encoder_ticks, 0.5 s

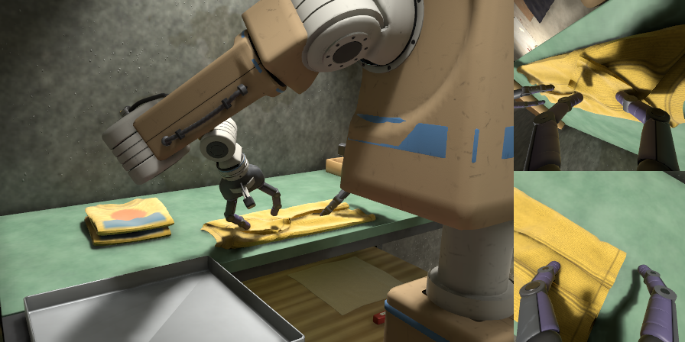R joints 24 18 -37 104 -43 -69 146, 463 -120 824, 59 19 -79, 46 -88 13, 120, tips 0 -69 146, 0 68 147. L joints 49 35 -55 95 -65 -20 21, 432 122 836, 23 -52 -82, 33 84 -44, 49, tips 0 33 146, 0 -33 146. Torso joints 505. Base. Camera -389 614 1175, 84 -49 -24, -51 -86 1
2319,2254,1632,3235,1558,1259,3709,120,0,-69,146,0,68,147,2606,2442,1420,3134,1311,1822,2284,49,0,33,146,0,-33,146,505,0,0,2048

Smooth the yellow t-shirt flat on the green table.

2349,2253,1628,3199,1545,1286,3673,121,0,-69,146,0,68,146,2592,2442,1425,3145,1322,1809,2311,49,0,33,146,0,-33,146,505,0,0,2048
